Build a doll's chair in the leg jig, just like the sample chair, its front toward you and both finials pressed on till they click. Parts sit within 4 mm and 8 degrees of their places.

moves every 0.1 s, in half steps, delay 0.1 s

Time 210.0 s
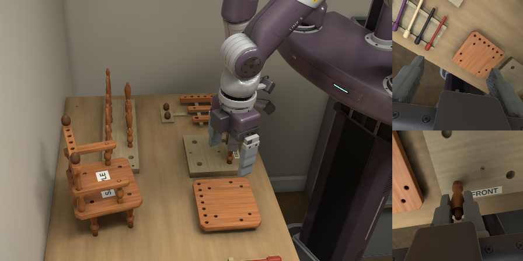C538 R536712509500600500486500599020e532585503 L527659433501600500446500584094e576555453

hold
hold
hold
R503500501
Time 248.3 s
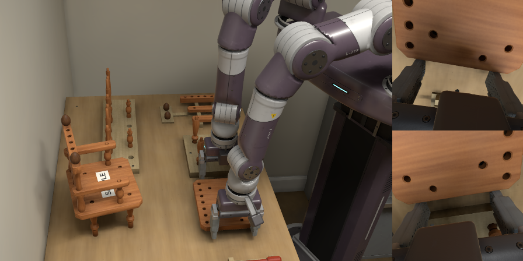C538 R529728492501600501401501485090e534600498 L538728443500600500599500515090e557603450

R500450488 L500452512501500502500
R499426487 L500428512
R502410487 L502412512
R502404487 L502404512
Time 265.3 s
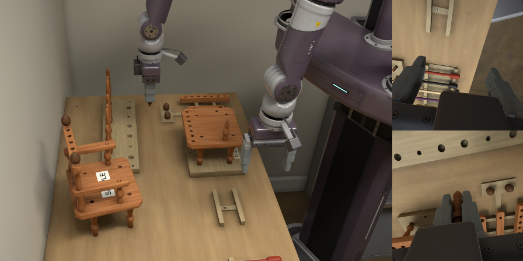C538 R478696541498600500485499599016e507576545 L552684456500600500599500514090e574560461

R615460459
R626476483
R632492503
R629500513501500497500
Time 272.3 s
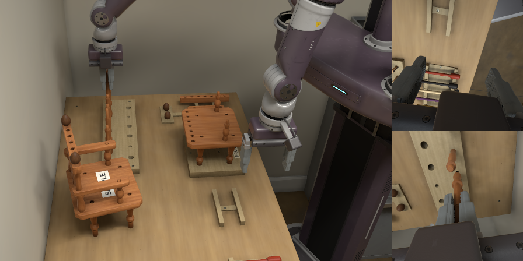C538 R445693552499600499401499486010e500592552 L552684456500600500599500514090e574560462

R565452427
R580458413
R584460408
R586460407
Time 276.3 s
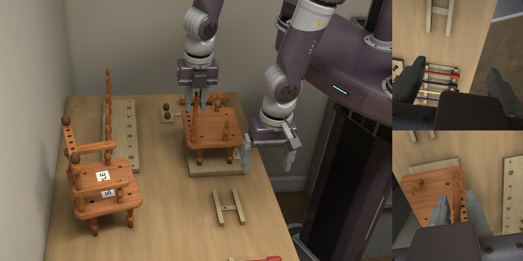C538 R508675501500600500401500486026e535555520 L552684456500600500599500514090e574561462

R503466501
R503444501
R503426501
R497432506500500500505
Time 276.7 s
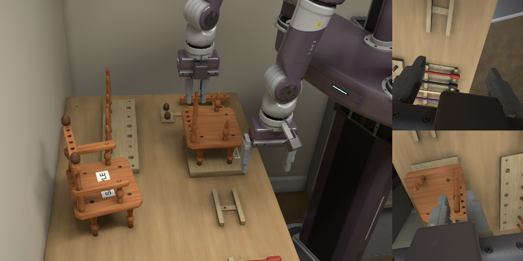C538 R508666500500600500401500486026e538551522 L552684456500600500599500514090e574561462

R487456518
R467486536
R448514559
R432530576
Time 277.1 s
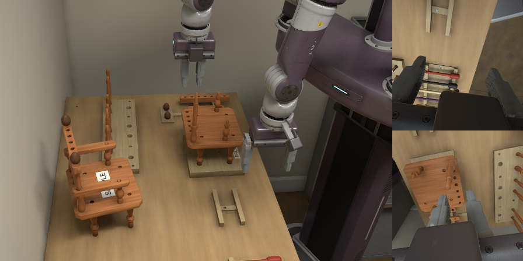C538 R503659506500600499401499485026e541546528 L552684456500600500599500514090e574561462

R426536585
R423538588
R422538591
R422536591
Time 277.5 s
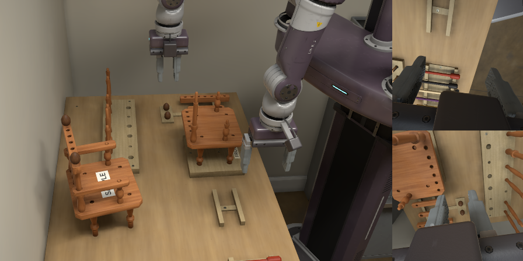C538 R488667523501600499401501485031e529552535 L552684456500600500599500514090e574561462

R420536590501500502500
R420538590
R421538589
R421538589
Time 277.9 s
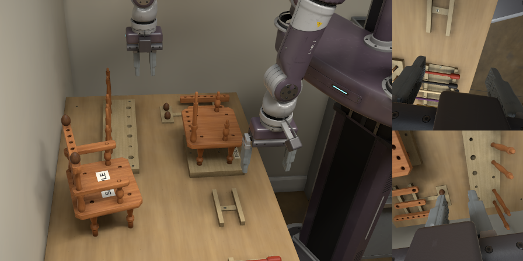C538 R471675543501600499401501485031e516562546 L552684456500600500599500514090e574561462

R421538589
R421538589
R420538587
R426534582
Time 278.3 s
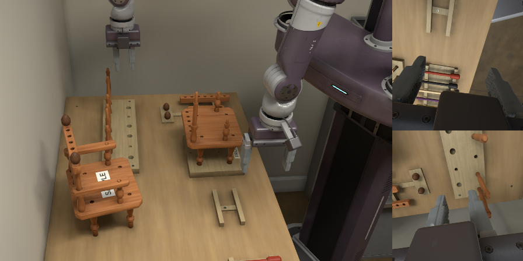C538 R455683561501600499401501485031e507576556 L552684456500600500599500514090e574560462

R437530572
R451524557
R467516539
R482508521
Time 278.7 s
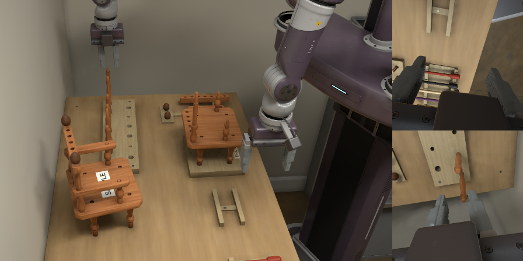C538 R442690575501600499401501485031e501594565 L552684456500600500599500514090e575560462

R493502508
hold
hold
hold
R504518500
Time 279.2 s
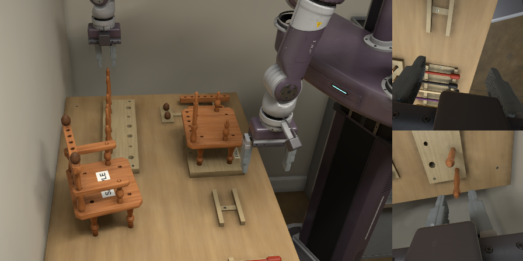C538 R441690577500600500401500486031e500598566 L552684456500600500599500514090e574561461

R505538502
R504546500
R503538498
R503524498
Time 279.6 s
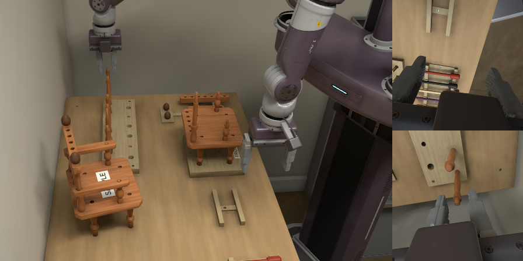C538 R441697577500600500401500486031e500603567 L552684456500600500599500514090e574561462

R504510500501500502469
R503502501
hold
hold
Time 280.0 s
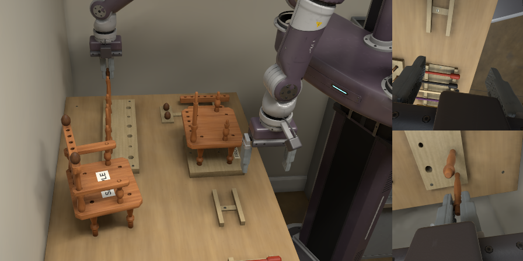C538 R441701577500600500401500485012e499606566 L552684456500600500599500514090e574560461

R503494498
R503474498
R503452498
R512434489
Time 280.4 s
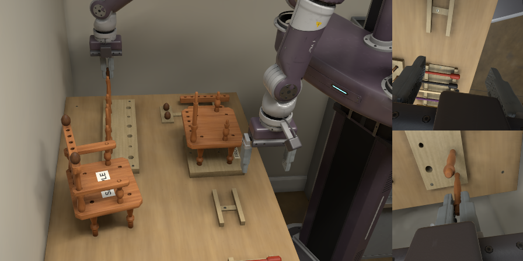C538 R441699577500600500401500486011e499604566 L552684456500600500599500514090e574561462

R524432473
R541442443
R559456417
R570464399
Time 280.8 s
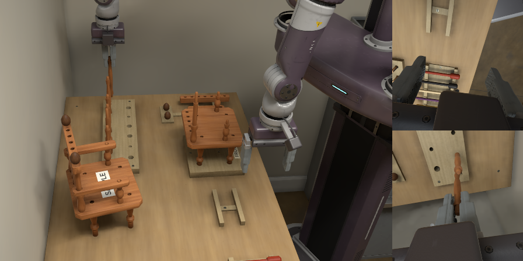C538 R445687571499600500401499486011e502589563 L552684456500600500599500514090e574561461

R574466395
R576466394e529432441
R574466395
R573466396
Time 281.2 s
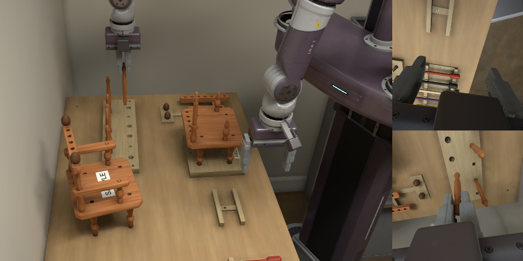C538 R459680550499600501401499486011e509572551 L552684456500600500599500514090e574560461

R574468395
R574466398
R575466397
R575466397
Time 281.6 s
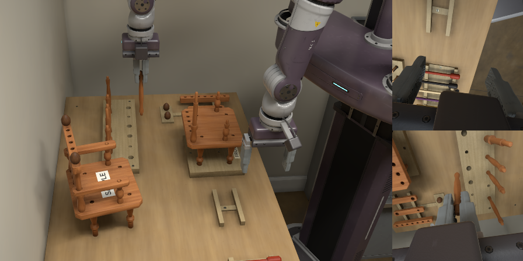C538 R473673528499600501401499486011e517562538 L552684456500600500599500514090e573560461

R577468400
R589476421
R602482446
R601492476
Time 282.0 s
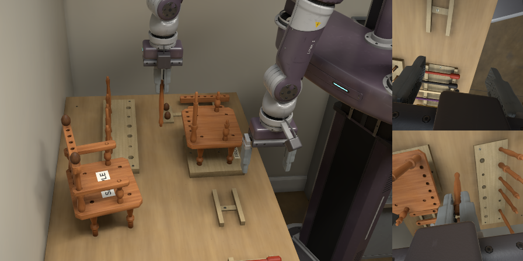C538 R489667508499600501401499486011e528555527 L552684456500600500599500514090e573560461

R589502499
R559514508
R533520507
R515514503
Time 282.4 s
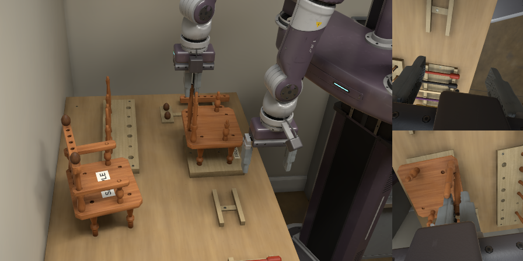C538 R506668506499600500401499485011e537550525 L552684456500600500599500514090e573560461

hold
R503500501
hold
hold
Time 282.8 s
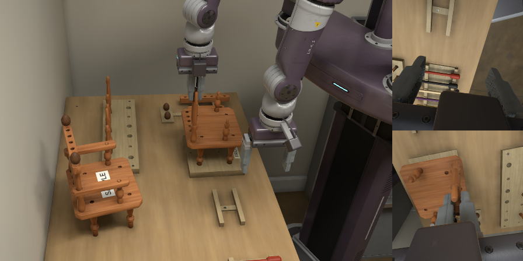C538 R508670506500600500401500485011e536551525 L552684456500600500599500514090e573560461

R501502502
R499506503
R501508502
R501508502
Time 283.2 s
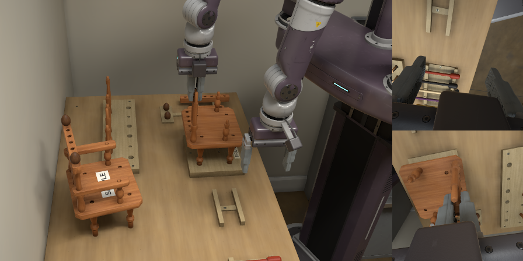C538 R508671506500600500401500485011e536551524 L552684456500600500599500514090e573560461

R503506501
R503506501
R503506501
R503506501
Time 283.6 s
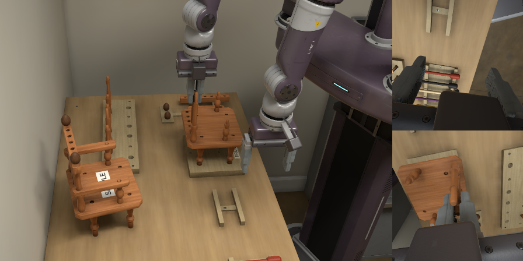C538 R508673506500600500401500485011e535553524 L552684456500600500599500514090e573560461

R503506501
R503508501
hold
hold
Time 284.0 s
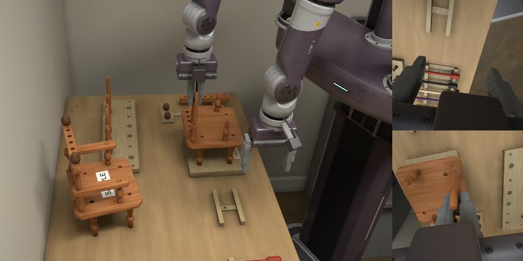C538 R508674506500600500401500485011e534554523 L552684456500600500599500514090e573560461

hold
R503498501500500500516
hold
hold
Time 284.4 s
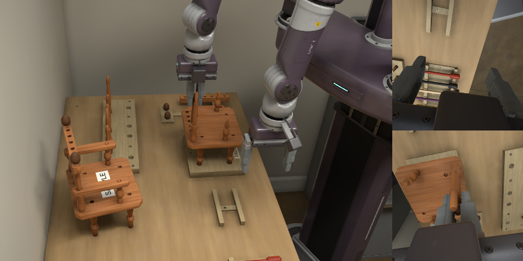C538 R508675506500600500401500485027e534554523 L552684456500600500599500514090e573560461

hold
R501488502
R501466502
R503442501
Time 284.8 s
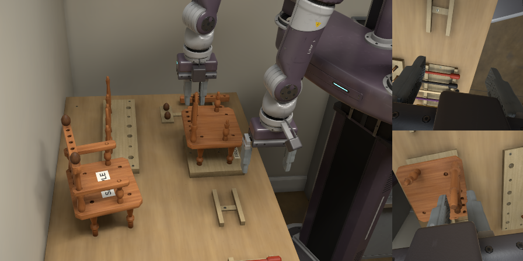C538 R508673506500600500401500485027e534553523 L552684456500600500599500514090e573560461

R503426501
R498434505502500499504
R485456515
R466488530
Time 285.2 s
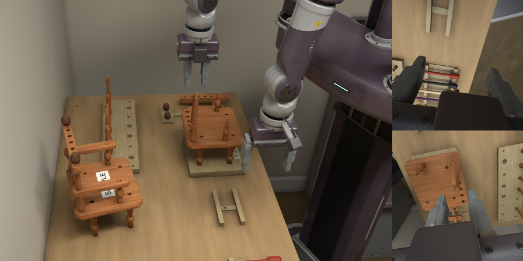C538 R507660507500600500401500486031e541545528 L552684456500600500599500514090e573560461

R442516548
R426534564500500500500
R420540574
R417542578
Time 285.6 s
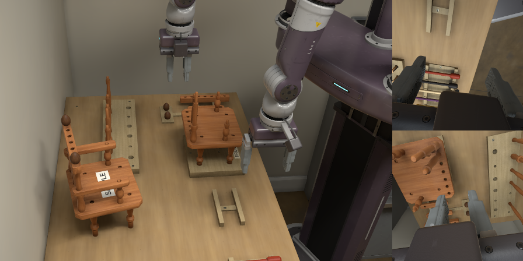C538 R494664518501600500401501486031e534548533 L552684456500600500599500514090e573560461

R416544579
R413544578
R413544578
R413544578
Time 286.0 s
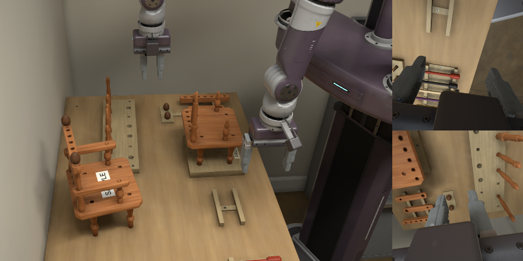C538 R476673534501600500401501486031e520559541 L552684456500600500599500514090e573560461

R413544578
R413544578
R415544577
R421540571
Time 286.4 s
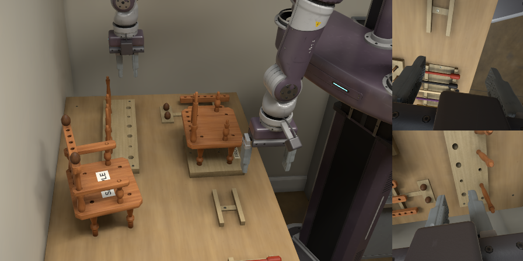C538 R458682551501600500401501485031e508573550 L552684456500600500599500514090e573560461

R430536564
R446526548
R465518531
R480510518
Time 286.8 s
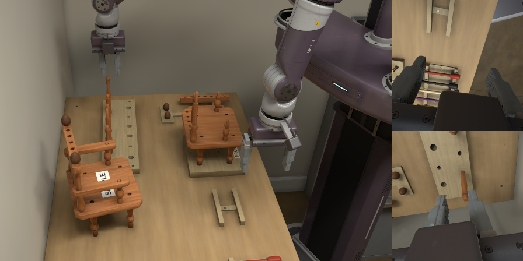C538 R445689563501600500401501486031e501589558 L552684456500600500599500514090e573560461

R493502508
hold
R502498499
hold
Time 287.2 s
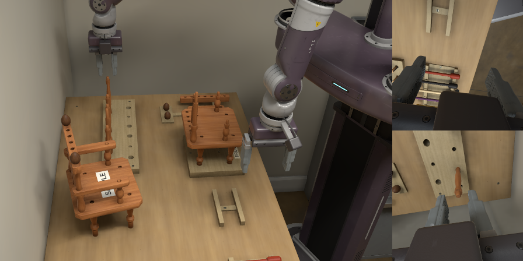C538 R443690565500600500401500486031e500593559 L552684456500600500599500514090e573560461

hold
R502518499
R502536499
R502544499
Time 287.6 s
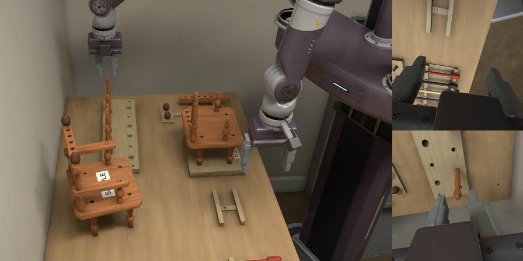C538 R443693565500600500401500486031e500595559 L552684456500600500599500514090e573560461

R502538499498500501500
R503526498
R502510499500500500469
hold
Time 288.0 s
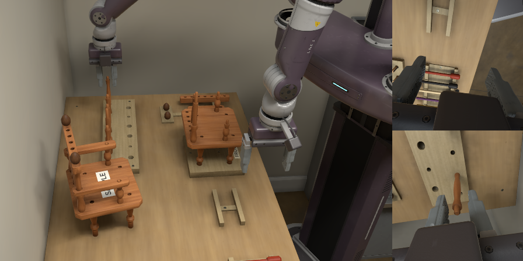C538 R442701565500600500401500486031e499602560 L552684456500600500599500514090e573560461

hold
hold
R504494500
R504474500
